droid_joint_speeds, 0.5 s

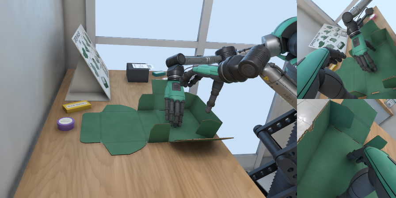R joints 71 11 -61 60 86 -71 -55, 558 54 15, 1 3 -100, -4 100 3, 96, tips 15 -11 122, 21 105 125, 4 107 125, -12 107 121, -28 104 103. L joints 40 50 -12 106 89 -74 -39, 524 211 175, 26 -22 -94, -41 86 -31, 96, tips 15 12 123, 21 -106 124, 4 -106 125, -12 -106 122, -27 -101 104. Torso joints 242. Base. Camera 687 891 454, -2 -91 -41, -100 -2 8

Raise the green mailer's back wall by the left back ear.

[0.00, 0.00, 0.00, 0.00, 0.00, 0.00, 0.00, 0.00, 0.000, 0.000, 0.000, 0.000, 0.000, 0.000, 0.000, 0.000, 0.000, 0.000, 0.000, 0.000, 0.000, 0.000, 0.000, 0.42, -0.20, -0.35, -0.42, -0.25, -0.14, -0.37, 0.44, 0.001, -0.048, 0.002, 0.000, 0.046, 0.001, 0.000, 0.042, 0.000, 0.001, 0.041, 0.000, -0.001, 0.023, 0.011, 0.000, 0.000, 0.000, 0.000]
